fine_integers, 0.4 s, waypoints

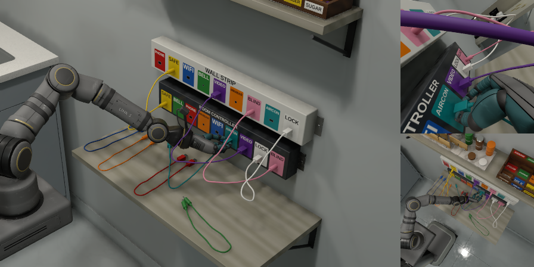R 650 -237 140, 97 -12 -20, -17 -96 -24, 7, tips 11 26 104, 13 55 105, 6 36 59. Base. Camera -463 -1205 1139, 60 58 -55, 71 -70 3
64991,-23665,14013,-23286,4379,-19403,722,1116,2580,10361,1325,5550,10525,584,3575,5909,0,0,0

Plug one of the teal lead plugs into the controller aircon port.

64431,-23457,14593,-23399,4348,-19356,1619,1281,1938,10414,1197,5945,10497,522,3744,6562,-14,-1,1
